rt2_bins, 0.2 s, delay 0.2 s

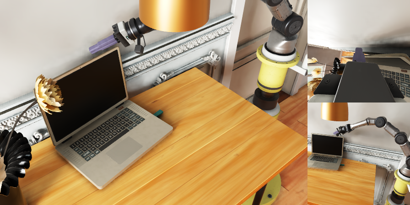R 723 -267 1039, 75 -49 -44, -54 -9 -83, 0. Camera 1162 622 1628, -47 -60 -65, -79 62 0

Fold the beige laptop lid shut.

0 128 130 122 128 128 128 255
